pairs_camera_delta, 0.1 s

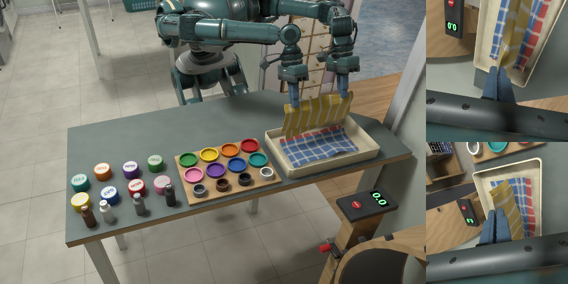R 256 -122 1070, 14 94 31, -26 -27 93, 2. L 422 -157 1108, 14 94 32, -25 -28 93, 3. Base. Camera 822, -2 -74 -67

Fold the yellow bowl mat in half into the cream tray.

R: position x=+14 y=+21 z=-16 rotation rx=-4.3 ry=+1.0 rz=-0.9 grip=-2 | L: position x=+14 y=+20 z=-15 rotation rx=-4.3 ry=+1.0 rz=-0.9 grip=-2 | base forward=+0 left=+0 turn_left=+0.0
